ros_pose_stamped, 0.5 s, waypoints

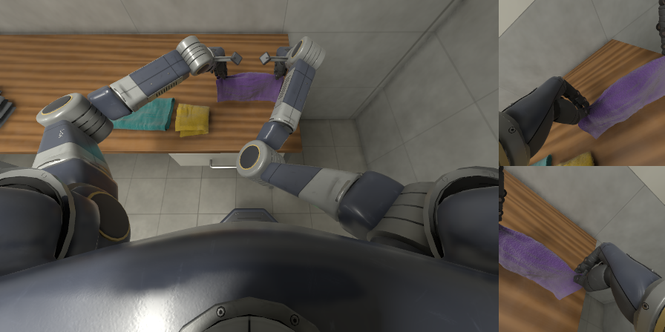R 660 -108 947, 18 8 -98, 98 7 19, 1, tips 16 35 125, 22 51 126, 4 53 125, -12 47 121, -28 49 109. L 659 99 947, 18 -9 -98, -98 7 -18, 0, tips 16 -38 125, 22 -53 126, 4 -54 126, -13 -47 122, -28 -49 109. Base. Head 0 69. Camera 91 1 1446, 36 0 -93, 0 -100 0
right_pose: {position: {x: 0.6598, y: -0.1080, z: 0.9472}, orientation: {x: 0.677, y: 0.729, z: 0.094, w: 0.038}}
right_gripper: {position: 0.0012}
right_thumb: {thumb_x: 0.0165, thumb_y: 0.0355, thumb_z: 0.1251}
right_index: {index_x: 0.0217, index_y: 0.0507, index_z: 0.1258}
right_middle: {middle_x: 0.0043, middle_y: 0.0525, middle_z: 0.1249}
right_ring: {ring_x: -0.0123, ring_y: 0.0470, ring_z: 0.1212}
right_little: {little_x: -0.0279, little_y: 0.0485, little_z: 0.1089}
left_pose: {position: {x: 0.6589, y: 0.0991, z: 0.9468}, orientation: {x: -0.676, y: 0.730, z: -0.094, w: 0.035}}
left_gripper: {position: 0.0000}
left_thumb: {thumb_x: 0.0161, thumb_y: -0.0382, thumb_z: 0.1247}
left_index: {index_x: 0.0224, index_y: -0.0525, index_z: 0.1264}
left_middle: {middle_x: 0.0044, middle_y: -0.0540, middle_z: 0.1260}
left_ring: {ring_x: -0.0125, ring_y: -0.0465, ring_z: 0.1219}
left_little: {little_x: -0.0276, little_y: -0.0492, little_z: 0.1092}
base: {forward: 0.0000, left: 0.0000, turn_left: 0.000}
head: {pan: -0.001, tilt: 1.201}

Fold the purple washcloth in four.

right_pose: {position: {x: 0.6206, y: -0.1077, z: 0.9161}, orientation: {x: 0.680, y: 0.727, z: 0.085, w: 0.028}}
right_gripper: {position: 0.0000}
right_thumb: {thumb_x: 0.0193, thumb_y: 0.0712, thumb_z: 0.1081}
right_index: {index_x: 0.0188, index_y: 0.0313, index_z: 0.1167}
right_middle: {middle_x: 0.0045, middle_y: 0.0450, middle_z: 0.1211}
right_ring: {ring_x: -0.0123, ring_y: 0.0473, ring_z: 0.1212}
right_little: {little_x: -0.0278, little_y: 0.0485, little_z: 0.1089}
left_pose: {position: {x: 0.6200, y: 0.0993, z: 0.9156}, orientation: {x: -0.671, y: 0.736, z: -0.086, w: 0.028}}
left_thumb: {thumb_x: 0.0193, thumb_y: -0.0712, thumb_z: 0.1083}
left_index: {index_x: 0.0190, index_y: -0.0321, index_z: 0.1166}
left_middle: {middle_x: 0.0049, middle_y: -0.0433, middle_z: 0.1204}
left_ring: {ring_x: -0.0125, ring_y: -0.0471, ring_z: 0.1219}
left_little: {little_x: -0.0275, little_y: -0.0500, little_z: 0.1092}
base: {forward: -0.0008, left: 0.0000, turn_left: 0.000}
head: {pan: 0.007, tilt: 1.183}
